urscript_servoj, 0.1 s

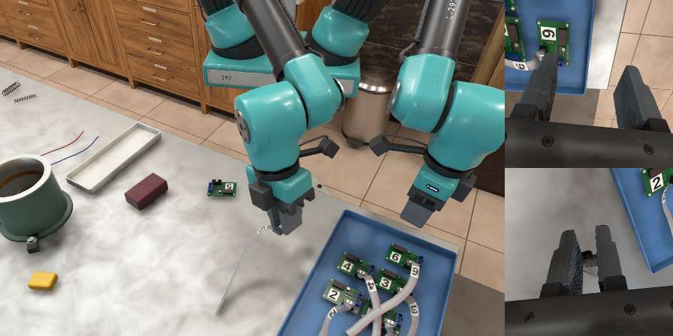R joints -25 66 60 -14 51 -110, 781 80 901, 14 20 -97, 60 76 24, 16. L joints 1 47 81 -18 55 74, 715 300 902, -3 -9 -100, -90 44 -2, 54. Camera 1184 95 1395, -72 -13 -68, -16 99 -1
servoj([-0.4300, 1.1478, 1.0526, -0.2451, 0.8885, -1.9190]) # right
rq_move(211) # right
servoj([0.0095, 0.8196, 1.4097, -0.3175, 0.9621, 1.2958]) # left
rq_move(109) # left

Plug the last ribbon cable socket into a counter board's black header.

servoj([-0.4040, 1.0193, 1.1803, -0.1626, 0.8673, -1.8633]) # right
rq_move(236) # right
servoj([-0.0532, 0.7943, 1.4658, -0.3325, 0.9495, 1.0855]) # left
